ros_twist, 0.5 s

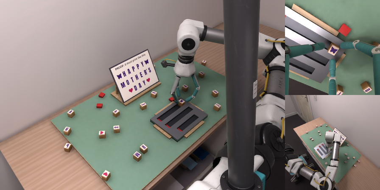R 481 -309 59, 1 -3 -100, 4 -100 3, 38, tips 0 -25 199, 22 12 199, -22 13 199. Base. Camera 11 351 780, 55 -51 -66, -68 -73 0

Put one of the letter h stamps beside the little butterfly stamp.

twist: {linear: {x: 0.105, y: 0.236, z: 0.011}, angular: {x: 0.01, y: -0.01, z: 1.11}}
gripper: {position: 0.039}
thumb: {thumb_x: 0.000, thumb_y: -0.002, thumb_z: 0.000}
index: {index_x: 0.000, index_y: 0.000, index_z: 0.000}
middle: {middle_x: 0.000, middle_y: 0.000, middle_z: 0.000}
cmd_vel: {linear: {x: 0.000, y: 0.000}, angular: {z: 0.000}}
